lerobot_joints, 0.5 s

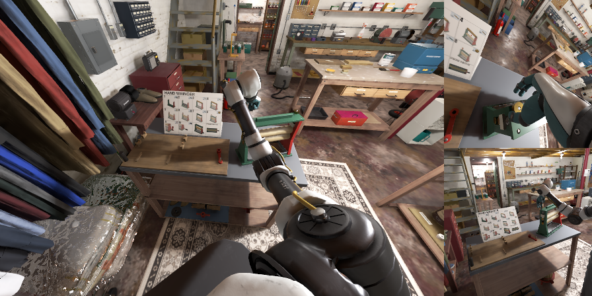R joints 43 32 89 1 -105 40, 524 -511 272, -1 0 -100, 56 -83 -1, 43, tips 13 16 124, 24 73 126, 6 73 125, -10 40 66, -21 39 59. Torso joints 346. Base. Head -35 43. Camera 77 -52 674, 57 -41 -71, -57 -82 2
{"j1.pos": 43.2, "j2.pos": 32.2, "j3.pos": 89.0, "j4.pos": 1.0, "j5.pos": -104.9, "j6.pos": 40.3, "grip.pos": 44, "thumb_x.pos": 13.2, "thumb_y.pos": 15.6, "thumb_z.pos": 124.3, "index_x.pos": 23.9, "index_y.pos": 73.2, "index_z.pos": 125.5, "middle_x.pos": 6.4, "middle_y.pos": 73.3, "middle_z.pos": 125.2, "ring_x.pos": -10.0, "ring_y.pos": 40.4, "ring_z.pos": 65.6, "little_x.pos": -21.4, "little_y.pos": 39.1, "little_z.pos": 58.8, "t1.pos": 345.6, "forward.pos": 0.0, "left.pos": 0.0, "turn_left.pos": 0.0, "pan.pos": -34.8, "tilt.pos": 43.5}

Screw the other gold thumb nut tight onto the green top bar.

{"j1.pos": 41.5, "j2.pos": 40.7, "j3.pos": 87.4, "j4.pos": 18.3, "j5.pos": -95.6, "j6.pos": 28.2, "grip.pos": 37, "thumb_x.pos": 15.0, "thumb_y.pos": 23.9, "thumb_z.pos": 124.6, "index_x.pos": 24.0, "index_y.pos": 73.1, "index_z.pos": 125.6, "middle_x.pos": 6.5, "middle_y.pos": 73.3, "middle_z.pos": 125.2, "ring_x.pos": -10.1, "ring_y.pos": 40.3, "ring_z.pos": 65.3, "little_x.pos": -21.5, "little_y.pos": 39.1, "little_z.pos": 60.0, "t1.pos": 345.6, "forward.pos": 0.1, "left.pos": 0.0, "turn_left.pos": 0.0, "pan.pos": -34.7, "tilt.pos": 43.5}
